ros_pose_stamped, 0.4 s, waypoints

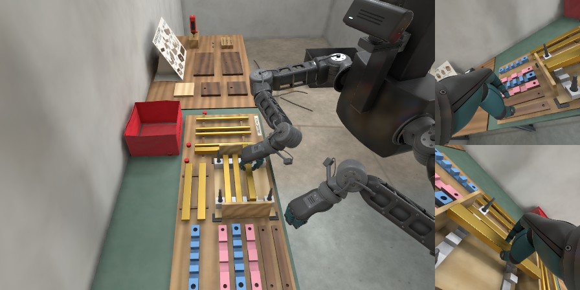R 518 -7 908, 0 -19 -98, 96 -26 5, 10, tips 15 29 124, 16 64 125, 7 45 63, -10 43 56. L 476 275 970, 0 0 -100, -100 0 0, 12, tips 15 -28 124, 15 -66 125, 6 -44 74, -10 -40 66. Base. Camera 811 599 1698, -19 -68 -70, -96 28 -1
right_pose: {position: {x: 0.5175, y: -0.0068, z: 0.9082}, orientation: {x: 0.791, y: 0.604, z: -0.055, w: 0.076}}
right_gripper: {position: 0.0105}
right_thumb: {thumb_x: 0.0154, thumb_y: 0.0290, thumb_z: 0.1240}
right_index: {index_x: 0.0158, index_y: 0.0641, index_z: 0.1252}
right_middle: {middle_x: 0.0065, middle_y: 0.0448, middle_z: 0.0630}
right_ring: {ring_x: -0.0099, ring_y: 0.0428, ring_z: 0.0555}
left_pose: {position: {x: 0.4763, y: 0.2747, z: 0.9705}, orientation: {x: -0.708, y: 0.706, z: -0.001, w: 0.002}}
left_gripper: {position: 0.0119}
left_thumb: {thumb_x: 0.0151, thumb_y: -0.0280, thumb_z: 0.1241}
left_index: {index_x: 0.0152, index_y: -0.0660, index_z: 0.1255}
left_middle: {middle_x: 0.0062, middle_y: -0.0436, middle_z: 0.0742}
left_ring: {ring_x: -0.0100, ring_y: -0.0402, ring_z: 0.0659}
base: {forward: 0.0000, left: 0.0000, turn_left: 0.000}

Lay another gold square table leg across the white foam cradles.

right_pose: {position: {x: 0.5174, y: -0.0070, z: 0.8729}, orientation: {x: 0.793, y: 0.601, z: -0.059, w: 0.073}}
right_gripper: {position: 0.0000}
right_thumb: {thumb_x: 0.0160, thumb_y: 0.0397, thumb_z: 0.1211}
right_index: {index_x: 0.0174, index_y: 0.0527, index_z: 0.1215}
right_ring: {ring_x: -0.0099, ring_y: 0.0420, ring_z: 0.0563}
left_pose: {position: {x: 0.4764, y: 0.2747, z: 0.9707}, orientation: {x: -0.708, y: 0.706, z: -0.001, w: 0.003}}
left_thumb: {thumb_x: 0.0152, thumb_y: -0.0278, thumb_z: 0.1242}
left_index: {index_x: 0.0147, index_y: -0.0648, index_z: 0.1253}
left_middle: {middle_x: 0.0060, middle_y: -0.0433, middle_z: 0.0739}
left_ring: {ring_x: -0.0099, ring_y: -0.0402, ring_z: 0.0660}
